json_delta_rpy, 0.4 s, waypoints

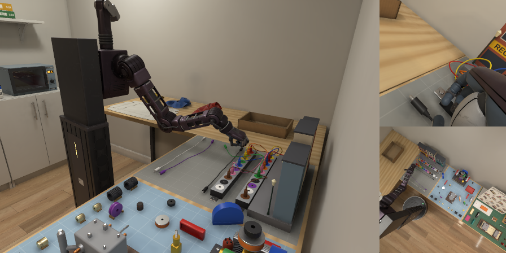R 312 -621 29, 24 -4 -97, 42 -90 14, 8, tips 15 24 90, 15 54 92, 5 36 62, -8 34 55, -18 33 50. Base. Camera -612 -1045 490, 74 58 -35, 63 -78 3

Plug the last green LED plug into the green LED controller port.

{"arm": {"position": {"x": -12.0, "y": 47.9, "z": 2.1}, "rotation": {"roll": 16.2, "pitch": -15.0, "yaw": 15.7}, "grip": 0.11, "thumb": {"thumb_x": 0.0, "thumb_y": -0.2, "thumb_z": 0.0}, "index": {"index_x": -0.3, "index_y": -0.5, "index_z": -0.3}, "middle": {"middle_x": 0.0, "middle_y": 0.1, "middle_z": -0.1}, "ring": {"ring_x": 0.0, "ring_y": 0.0, "ring_z": -0.5}, "little": {"little_x": 0.2, "little_y": 0.0, "little_z": -0.3}}, "base": {"forward": -0.1, "left": 0.0, "turn_left": 0.0}}
